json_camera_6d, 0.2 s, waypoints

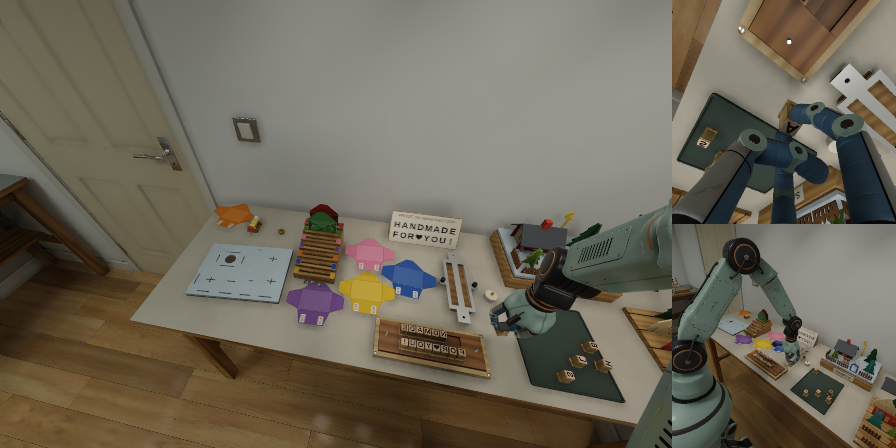R 426 263 638, 2 71 71, 5 -71 70, 26, tips 0 29 102, 15 8 147, -15 9 147. Base. Head 11 44. Camera 737, 0 -71 -70
{"arm": {"position": [0.426, 0.263, 0.638], "rotation": [-0.999, -0.023, 0.050, 0.051, -0.708, 0.705], "gripper": 0.026, "thumb": [0.000, 0.029, 0.102], "index": [0.015, 0.008, 0.147], "middle": [-0.015, 0.009, 0.147]}, "base": [0.000, 0.000, 0.000], "head": [0.191, 0.776]}

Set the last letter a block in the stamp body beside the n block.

{"arm": {"position": [0.392, 0.263, 0.639], "rotation": [-0.945, 0.247, -0.215, -0.327, -0.663, 0.674], "gripper": 0.011, "thumb": [0.000, 0.029, 0.102], "index": [0.009, 0.007, 0.145], "middle": [-0.009, 0.008, 0.146]}, "base": [0.000, 0.000, 0.000], "head": [0.191, 0.776]}
